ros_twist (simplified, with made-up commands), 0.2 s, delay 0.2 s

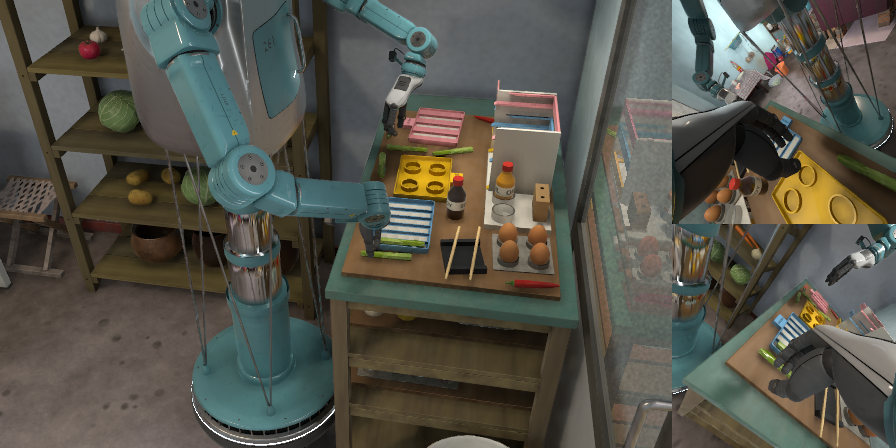R 351 -117 878, 0 0 -100, -10 100 0, 19, tips 15 30 124, 24 64 125, 6 64 126. L 315 289 962, 0 0 -100, 26 97 0, 29, tips 15 -25 124, 24 -68 125, 7 -69 125. Base. Camera 640 -1298 1836, -24 77 -59, 96 28 -3

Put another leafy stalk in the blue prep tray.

right_twist: {linear: {x: 0.000, y: 0.000, z: 0.000}, angular: {x: 0.00, y: 0.00, z: 0.00}}
right_gripper: {position: 0.019}
right_thumb: {thumb_x: 0.000, thumb_y: 0.000, thumb_z: 0.000}
right_index: {index_x: 0.000, index_y: 0.000, index_z: 0.000}
right_middle: {middle_x: 0.000, middle_y: 0.000, middle_z: 0.000}
left_twist: {linear: {x: -0.063, y: 0.083, z: -0.093}, angular: {x: -0.03, y: -0.01, z: -1.13}}
left_gripper: {position: 0.028}
left_thumb: {thumb_x: 0.000, thumb_y: 0.000, thumb_z: 0.000}
left_index: {index_x: 0.000, index_y: 0.000, index_z: 0.000}
left_middle: {middle_x: 0.000, middle_y: 0.000, middle_z: 0.000}
cmd_vel: {linear: {x: 0.000, y: 0.000}, angular: {z: 0.00}}
